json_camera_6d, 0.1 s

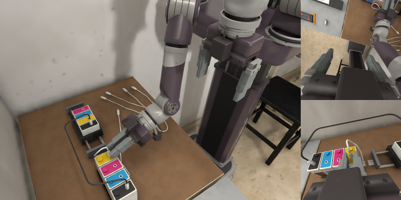R -117 154 644, -77 64 -7, -53 -57 63, 17. L 157 -40 472, -2 73 68, -62 -54 57, 94. Camera 662, 1 -73 -68
{"right": {"position": [-0.117, 0.154, 0.644], "rotation": [-0.361, -0.516, -0.777, -0.532, -0.570, 0.626], "gripper": 0.017}, "left": {"position": [0.157, -0.040, 0.472], "rotation": [-0.784, 0.412, -0.464, -0.620, -0.542, 0.567], "gripper": 0.094}}

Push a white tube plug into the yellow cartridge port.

{"right": {"position": [-0.116, 0.154, 0.644], "rotation": [-0.361, -0.516, -0.777, -0.532, -0.570, 0.626], "gripper": 0.017}, "left": {"position": [0.157, -0.040, 0.472], "rotation": [-0.785, 0.412, -0.464, -0.620, -0.542, 0.568], "gripper": 0.094}}
